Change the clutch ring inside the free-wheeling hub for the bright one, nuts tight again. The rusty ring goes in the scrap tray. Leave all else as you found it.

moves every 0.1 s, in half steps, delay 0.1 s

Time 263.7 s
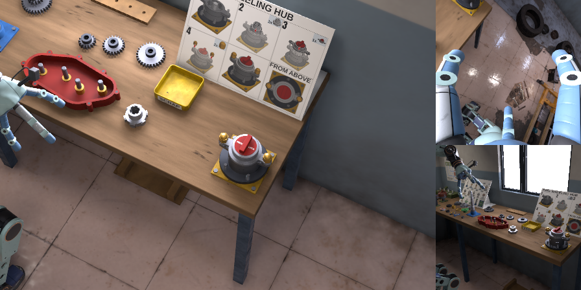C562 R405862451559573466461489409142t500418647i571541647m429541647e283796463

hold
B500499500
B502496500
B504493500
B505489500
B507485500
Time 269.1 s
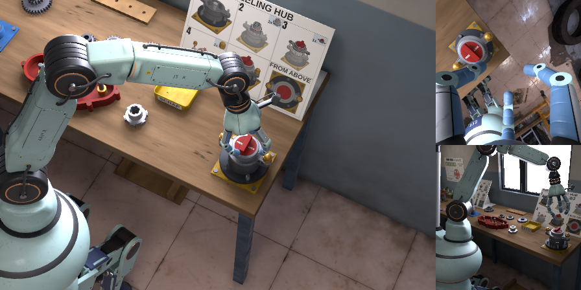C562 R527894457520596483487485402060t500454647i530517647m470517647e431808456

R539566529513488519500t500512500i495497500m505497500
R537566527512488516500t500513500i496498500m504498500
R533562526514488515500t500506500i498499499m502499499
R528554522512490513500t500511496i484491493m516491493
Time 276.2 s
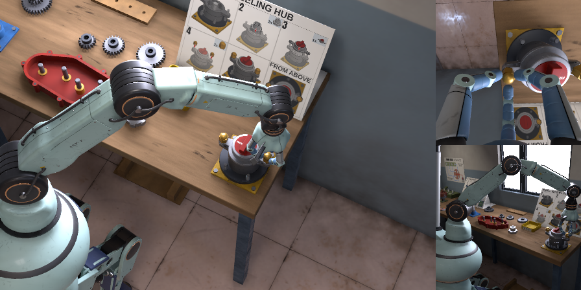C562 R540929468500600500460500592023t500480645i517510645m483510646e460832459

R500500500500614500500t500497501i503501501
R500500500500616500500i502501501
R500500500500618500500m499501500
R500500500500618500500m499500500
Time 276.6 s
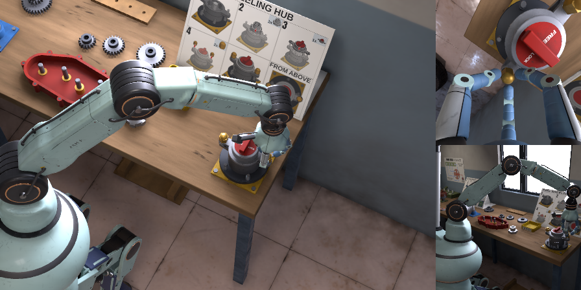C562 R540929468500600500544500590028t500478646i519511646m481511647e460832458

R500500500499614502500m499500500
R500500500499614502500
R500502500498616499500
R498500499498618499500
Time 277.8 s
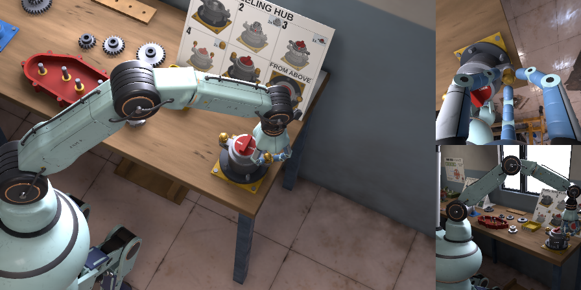C562 R540929468500600500508500400030t500476647i519511646m480511647e460832458

R500510500500608500500
R500508500500568500500
hold
Rm496499501
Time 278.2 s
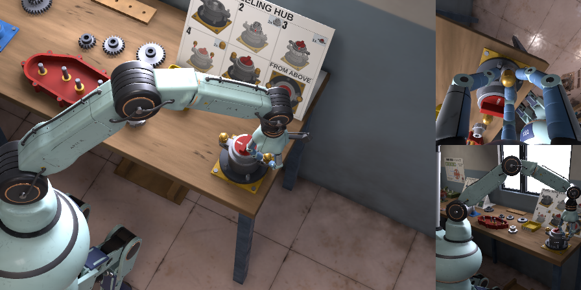C562 R540930467500600500440500420029t500476647i519511646m483513646e460832458

hold
Rt500507500i495497500m501495501
R499502502500490500500t500503499i497498499m500497500
R500502503500482500500t500510496i489493495m509492496
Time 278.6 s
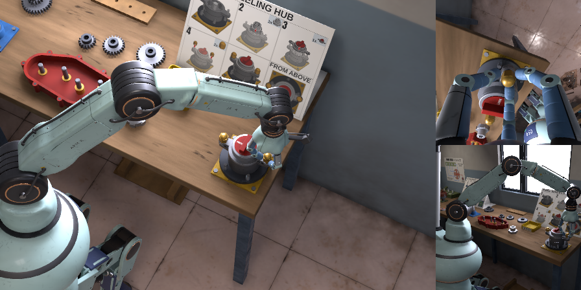C562 R540930467500600500439500421024t500480647i518510647m484511646e460832458

R502502501500486500500t500515492i481489489m518488489
R502500501500486500500t500519490i476486484m524485484
R502498501500450500500
R502498501500408500500m523487484
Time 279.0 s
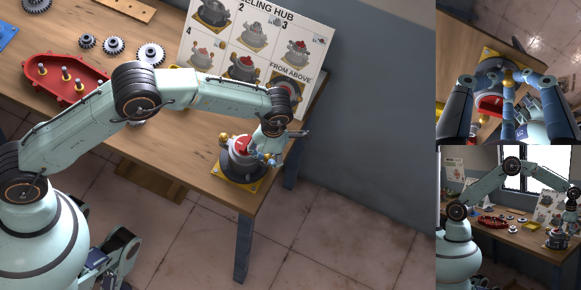C562 R540931468500600500452500412016t500485644i514508645m486508645e460833459

R502498501501388498500
R502498501503382500500
R502498501502384501500
R502498501500382500500
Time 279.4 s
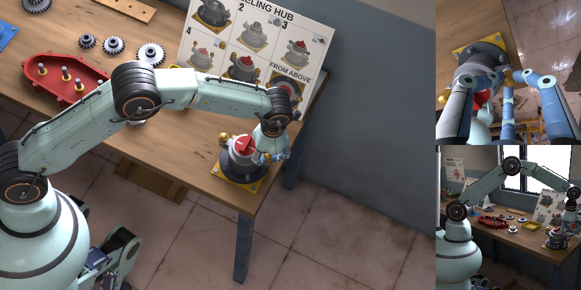C562 R540931468500600500531500405016t500485645i514508645m486508645e460833459

R502498501501384498500
R502498501503384500500
R502498501502382501500m524488484
R502498501500382500500
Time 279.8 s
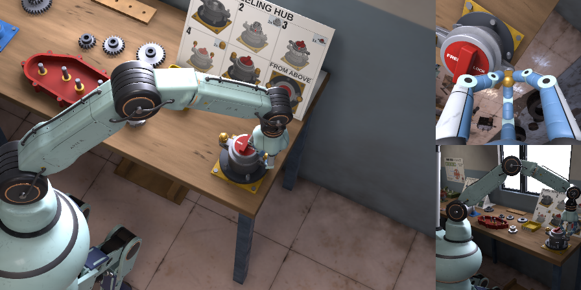C562 R540930468500600500593500463016t500484645i513508645m485508645e460832458

R502498501500384500500
R502498501502382501500
R502498501502382501500
R502498501503384500500
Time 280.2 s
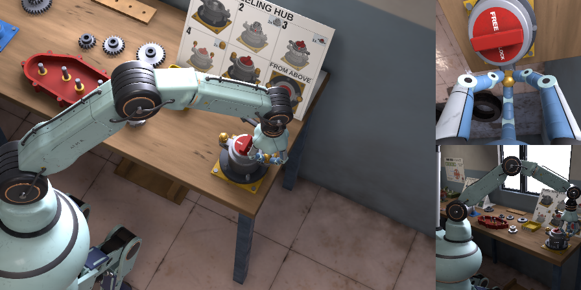C562 R540930468500600500589500547016t500484645i514508645m486508645e460833459

R502498501501384498500m524489484
R502498501500382500500
R502498501500382500500
R502498501502382501500
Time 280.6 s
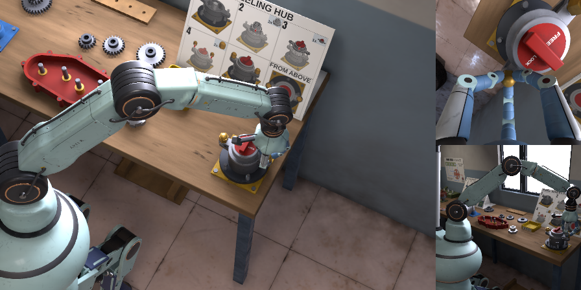C562 R540930467500600500522500598016t500484645i514508645m486508645e460832459

R502500501502384501500
R502500501501382498500i481485486m524490485
R502498501501384498500
R502498501501382498500i479487485
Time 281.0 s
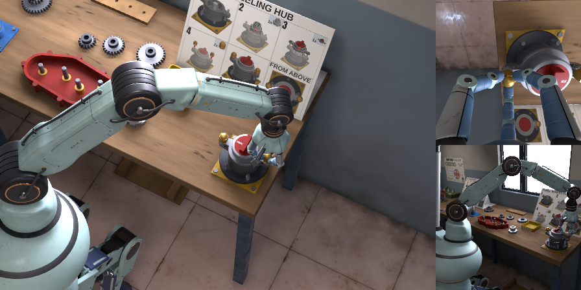C562 R540930467500600500439500580016t500484645i514508645m486508645e460833458

R502498501501384498500
R502498501501392498500
R502498501500432500500
R500498500500476500500
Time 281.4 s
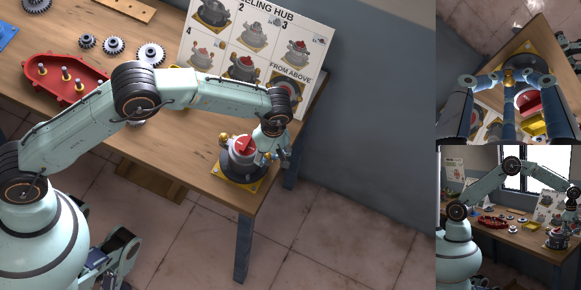C562 R540930468500600500401500512016t500484645i515508645m487509645e460832458

hold
Ri477487484
Rt500512494i482490489m517491490
R502498501500502500500t500504498i494496497m506497497
R502496501500504500500t500499500i501500500m499500500
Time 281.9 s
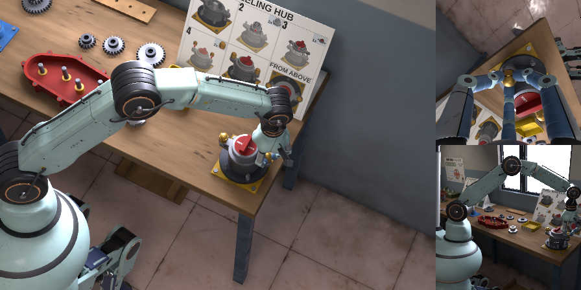C562 R540930468500600500400500508016t500484645i515508645m487509645e460832459

R500492500500510500500t500497500i502501500m497501500
R500490500500522500500t500497500i502501500m497501500
R500494500500558500500
R500500500500594500500
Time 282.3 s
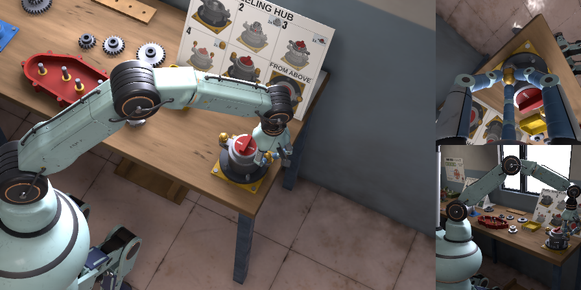C562 R540929468500600500402500522022t500481645i518509646m484511645e460832458

R500500500500612500500t500498501i502502501m497501501
R500500500499614502500t500498501
R500500500497616500500
R500502500498616499500t500498500i501501500m498501500
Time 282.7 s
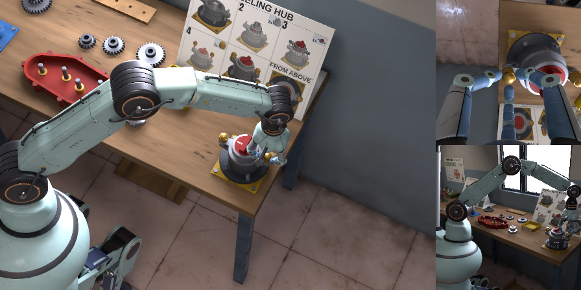C562 R540929468500600500450500586027t500479646i519511646m482511646e460832458

R500500500500618500500t500497500i501501500
R500500500500614500500m498500500
R500500500500616500500t500499501
R500500500500618500500
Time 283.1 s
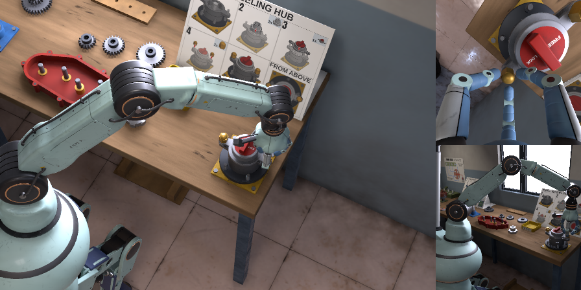C562 R540929468500600500534500594030t500476646i520511646m480512646e460832458

R500500500499616502500t500500501
R500500500497616500500
R500500500498616499500
R500500500500616500500
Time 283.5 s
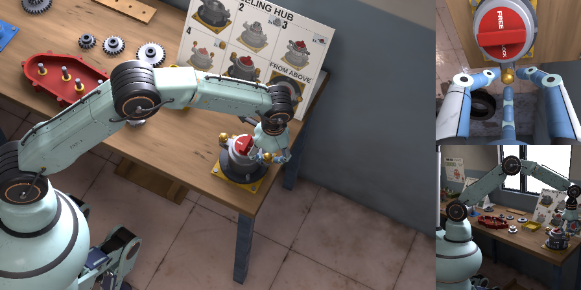C562 R540929468500600500594500535031t500476647i520512646m480512646e460832459

R500500500500616500500
R500500500498616499500
R500500500498618499500t500499500
R500502500500616500500
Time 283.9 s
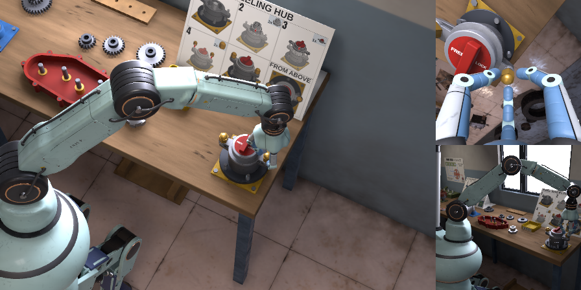C562 R540928468500600500587500450030t500477647i520512646m480512646e460832458

R500502500500614500500
R500500500498614499500
R500498500498616499500
R500500500500616500500
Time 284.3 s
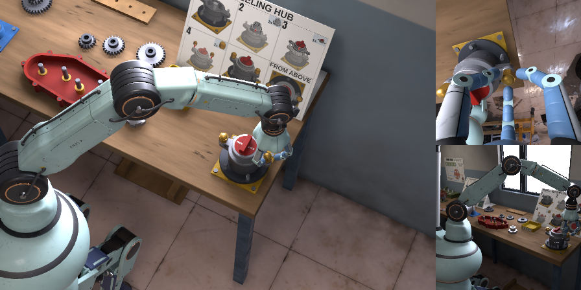C562 R540929468500600500519500402031t500476647i520512646m480512646e460832458

R500506500500616500500
R500510500498608499500
R499508502498568499500
Rm499500501
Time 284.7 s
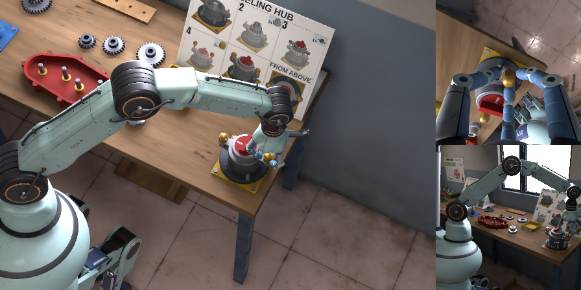C562 R540930468500600500443500418030t500476647i520512646m481512646e460832458

R499502502500504500500
Rm495499502
R500502500500498500500t500506500i496498501m501496502
R499502502500486500500t500505499i498499499m499498500
R499502502500476500500t500509496i489494495m509493495
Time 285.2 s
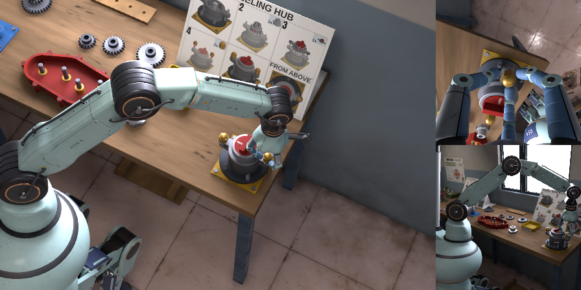C562 R540930467500600500439500421028t500477647i520511647m483512646e460832458

R500502500500480500500t500516493i480488489m519488489
R500500500500482500500t500520490i475486484m525485484
R502498501500450500500t500512495i483490491m517491491
R502498501502408501500t500511495i484491491
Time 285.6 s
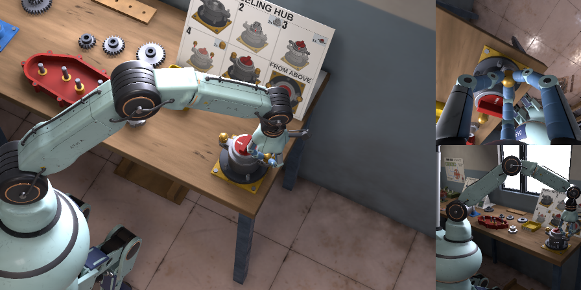C562 R540930468500600500451500413016t500484645i514508645m486508645e460832459

R500498500502388501500t500512494i483489490m518491489
R500500500501386498500t500514493i481488488m521489487
R502500501501384498500t500516491i478487486m523488485
R502498501502384501500t500517491i478486485m524488484
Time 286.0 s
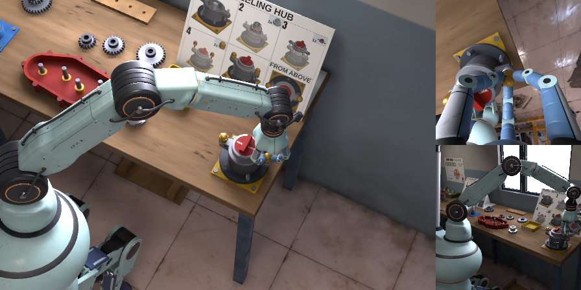C562 R540930468500600500524500403016t500484645i514509645m485508645e460832459

R502500501502386501500
R502500501500386500500
R502498501500384500500
R502498501502384501500
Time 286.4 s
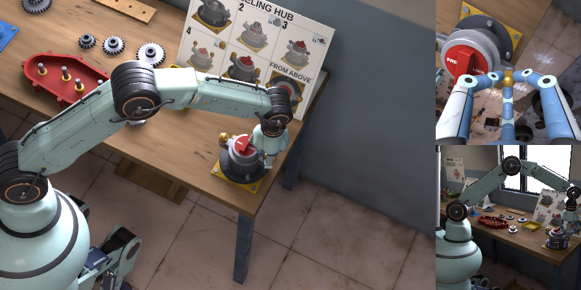C562 R540930468500600500589500455016t500484645i513508645m485507645e460832459

R502500501502386501500
R502500501503388500500
R502498501503386500500
R502498501500386500500
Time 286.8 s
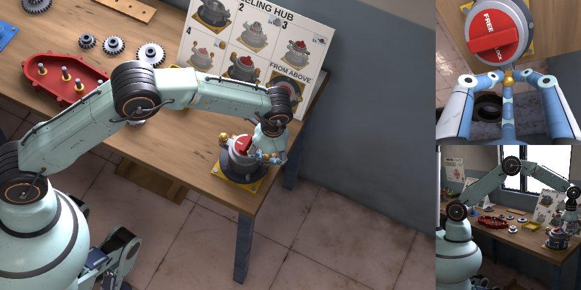C562 R540930467500600500592500539016t500484645i514508645m485507645e460832458

R502500501500384500500
R502500501500384500500m524490485
R502498501502386501500
R502498501502386501500
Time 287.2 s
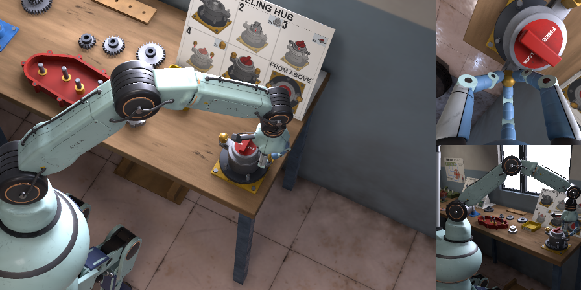C562 R540930467500600500531500595016t500484645i514508645m486507645e460832459

R502500501501386498500
R500500503501384498500
R500498503500384500500
R502500501502384501500
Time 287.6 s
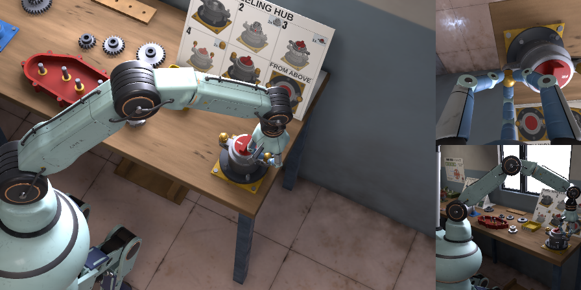C562 R540930467500600500448500585016t500484645i514507645m487508645e460832458

R502500501502386501500
R500500500500394500500
R500500500500434500500
R500500500500476500500
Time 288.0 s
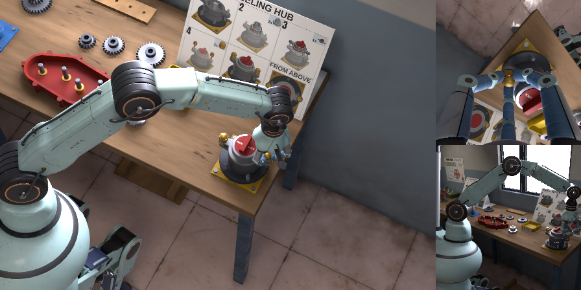C562 R540930468500600500402500519016t500485645i515508645m487508645e460832459

R500500500500496500500
hold
Rt500513493i482490489m518491489
R500498500500502500500t500504498i494496497m506497497
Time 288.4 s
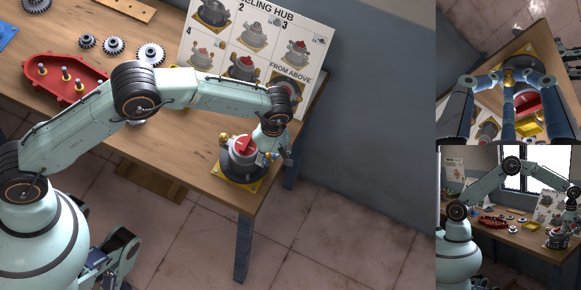C562 R540930468500600500400500508016t500485645i515508645m487508645e460832459

R500498500500504500500t500499500i501500500m499500500
R500494500500510500500t500497500i502501500m497501500
R500492500500522500500t500497500i502502500m498501500
R500494500500558500500
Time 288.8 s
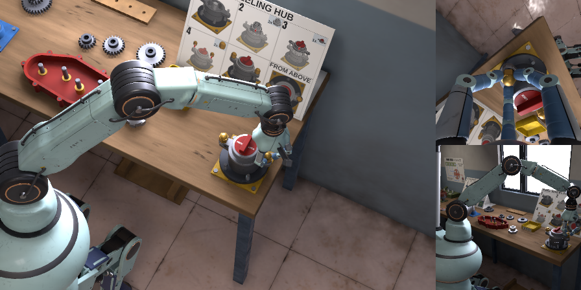C562 R540929468500600500401500513021t500482645i517509646m484509645e460832459

R500500500500594500500i501501500m499501500
R500502500500612500500t500498501i502501501m498501501
R500500500500616500500m498501501
R500500500498614499500
